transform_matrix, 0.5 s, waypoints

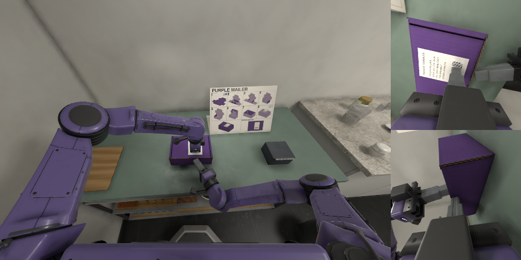R 450 -6 920, 88 47 -10, -9 -5 -100, 0. L 507 2 941, 12 1 -99, -99 -4 -12, 0. Base. Head 0 49. Camera 127 -1 1536, 66 0 -75, 0 -100 0
right matrix: 0.468 -0.088 0.879 0.450 -0.884 -0.046 0.466 -0.006 0.000 -0.995 -0.099 0.920; gripper: 0.000
left matrix: 0.037 -0.992 0.124 0.507 -0.999 -0.037 0.007 0.002 -0.002 -0.125 -0.992 0.941; gripper: 0.000
base: 0.000 0.000 0.000
head: 0.001 0.850

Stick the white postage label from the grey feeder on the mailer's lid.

right matrix: 0.469 -0.090 0.879 0.431 -0.883 -0.047 0.467 -0.051 -0.001 -0.995 -0.102 0.953; gripper: 0.039
left matrix: 0.086 -0.992 0.094 0.500 -0.996 -0.085 0.013 0.021 -0.005 -0.094 -0.996 0.986; gripper: 0.016
